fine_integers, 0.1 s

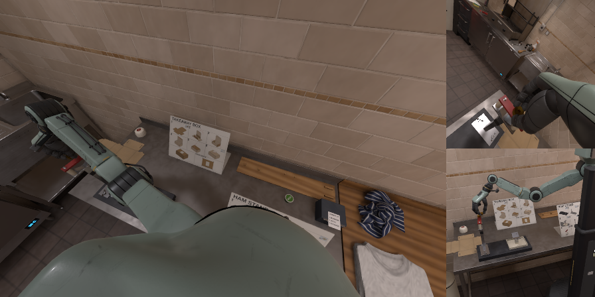R 158 785 388, 1 2 -100, -30 95 2, 17, tips 20 35 149, 31 70 150, 8 72 149, -14 51 67. Base. Head 24 53. Camera 98 31 913, 55 24 -80, 41 -91 0
15824,78485,38812,-4684,30935,320,1729,2012,3472,14875,3138,6986,15036,822,7237,14948,-1423,5133,6719,0,0,0,4184,9251

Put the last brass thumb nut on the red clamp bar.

12185,80551,39082,-4688,30978,580,242,2248,5063,14469,2942,6155,14720,799,6634,14716,-1427,5140,6721,1,0,1,4175,9251
